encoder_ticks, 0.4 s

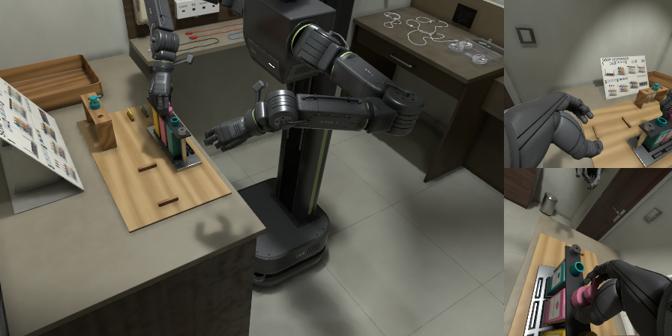R joints 113 32 -125 117 72 -30 41, 461 -20 962, 0 0 -100, 57 82 0, 34, tips 13 17 105, 20 67 105, 5 60 106, -8 34 55, -18 33 50. L joints 122 97 -118 122 105 -45 34, 441 297 1060, 0 -65 -76, -100 -1 0, 36, tips 12 -15 104, 20 -63 106, 5 -63 106, -9 -34 56, -18 -33 50. Torso joints 719. Base. Camera 818 1045 1698, -41 -63 -66, -86 51 4
3339,2415,625,3383,2869,1708,2518,34,13,17,105,20,67,105,5,60,106,-8,34,55,-18,33,50,3442,3155,702,3436,3247,1538,2437,36,12,-15,104,20,-63,106,5,-63,106,-9,-34,56,-18,-33,50,719,0,0,2048

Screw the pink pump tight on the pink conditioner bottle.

3277,2344,723,3443,2658,1307,3154,10,20,67,75,17,38,96,4,34,91,-8,34,53,-17,33,48,3442,3155,701,3435,3249,1538,2435,36,13,-14,105,20,-63,106,5,-64,105,-9,-34,56,-18,-33,50,719,0,0,2048
